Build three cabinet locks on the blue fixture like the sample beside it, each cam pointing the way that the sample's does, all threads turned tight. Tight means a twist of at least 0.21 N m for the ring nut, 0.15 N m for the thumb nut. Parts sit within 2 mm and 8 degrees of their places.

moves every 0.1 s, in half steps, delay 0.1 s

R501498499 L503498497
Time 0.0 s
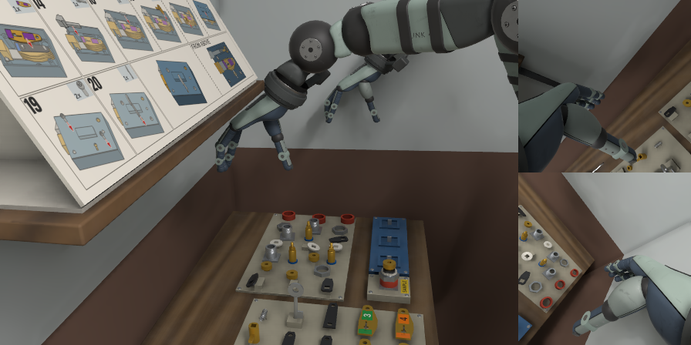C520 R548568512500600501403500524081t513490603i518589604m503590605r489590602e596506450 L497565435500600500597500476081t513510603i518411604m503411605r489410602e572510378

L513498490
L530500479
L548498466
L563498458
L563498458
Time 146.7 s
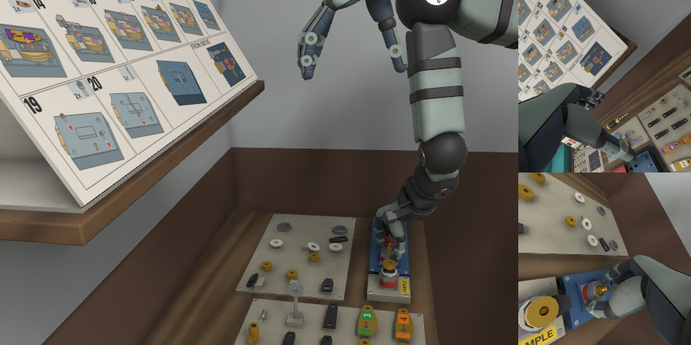C520 R557620460500600500464500593019t513518605i513562605m506536563r491534556e565509446 L527523389500600500600500492081t513510603i518411604m503411605r489410602e603459339

Rt500505499i501494499m500500499r500500499
Rt501511497i502488497m500500497r500500497
R501498499t501517495i502482495
Rm500500497
R501498499500516500500t501516495i502481495m500500497r500500498
R501500499500552500500r500500498
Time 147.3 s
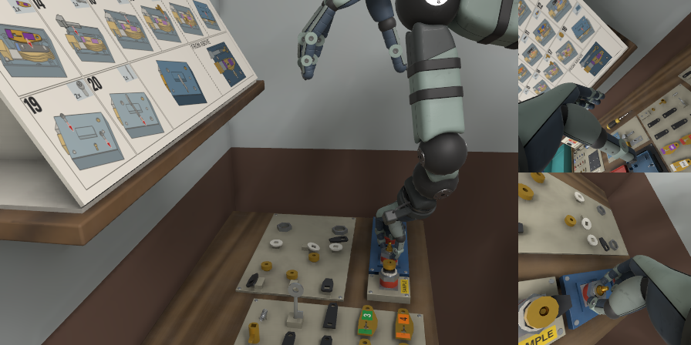C520 R557620461500600500466500594013t513523604i513560605m506537559r491534553e565509446 L527523389500600500600500492081t513510603i518411604m503411605r489410602e603459339

R501500499500574500500m500500497r500500498
R503500497500564500500r500500498
R503502497500546500500
R503500497500538500500i502482495m500500498r500501498
R504500499500536500500
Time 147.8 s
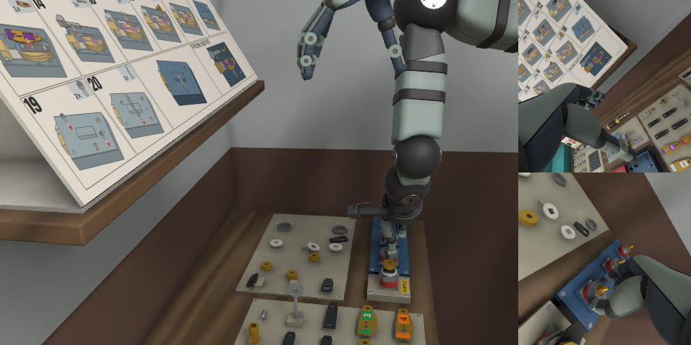C520 R556621460500600500517500598013t511523604i513560605m506537556r491534550e565511448 L527523389500600500600500492081t513510603i518411604m503411605r489410602e603459339

R504500499500536500500
R503500497500536500500t505516496m500501498r500501498
R503500497499536499500
R503500497499532499500
R503500497500524500500
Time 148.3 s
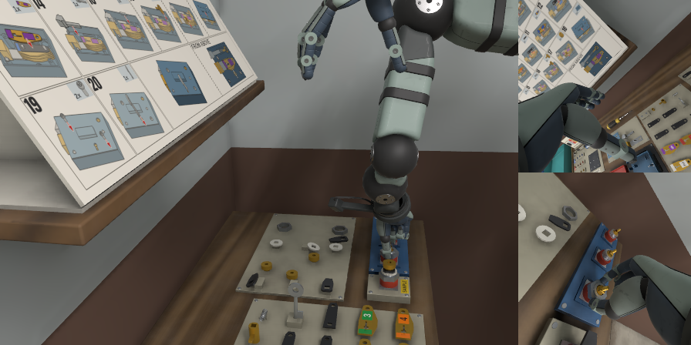C520 R556621460500600500549500587014t510523604i513560605m506538553r491535548e564513450 L527523389500600500600500492081t513510603i518411604m503411605r489410602e603459339

R503500497500516500500
R503500497500512500500
R503500497500512500500t507516495r500501499
R503500497500512500500
R503500497500516500500
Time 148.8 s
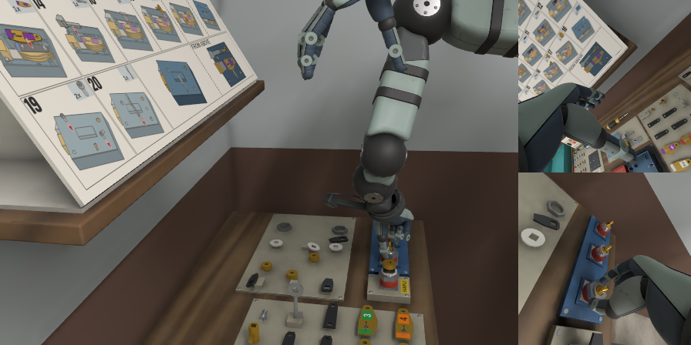C520 R556621460500600500561500579014t510523604i514560605m506538553r491536547e565515452 L527523389500600500600500492081t513510603i518411604m503411605r489410602e603459339

R503500497500526500500
R503500497500530500500
R503500497500524500500t508517495
R501500499500516500500
R501500499500514500500
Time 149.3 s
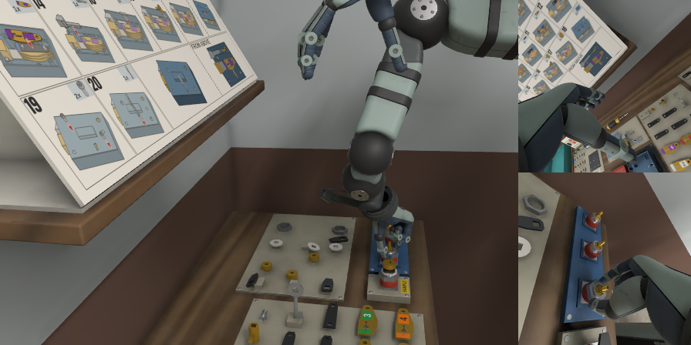C520 R556621460500600500576500565014t510522604i514560605m506538553r491537546e565517455 L527523389500600500600500492081t513510603i518411604m503411605r489410602e603459339

R503500497500514500500t510517495
R503500497500512500500
R501498499500500500500
hold
Rt512517495
